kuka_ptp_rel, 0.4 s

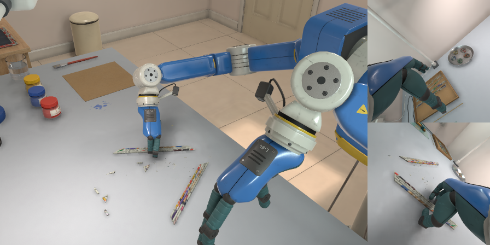R joints -4 65 10 85 99 -79 -69, 441 -504 -4, 0 1 -100, 55 83 1, 18, tips 17 23 107, 17 70 108, 6 43 74. L joints 88 33 -53 91 57 -98 68, 611 -24 279, 0 0 -100, -100 0 0, 96, tips 15 12 123, 21 -106 124, 4 -106 125. Torso joints 491. Camera 878 190 692, -50 -64 -59, -79 61 1

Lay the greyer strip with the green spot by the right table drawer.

R: PTP_REL {A1 0.03, A2 -0.01, A3 -0.02, A4 -0.05, A5 0.00, A6 -0.01, A7 -0.03}
R: GRIP(11.7)
R: SET_thumb({thumb_x 0.6, thumb_y -0.8, thumb_z 0.1})
R: SET_index({index_x 1.2, index_y -5.3, index_z -0.3})
L: PTP_REL {A1 0.01, A2 -0.03, A3 -0.01, A4 -0.05, A5 -0.01, A6 0.01, A7 -0.01}
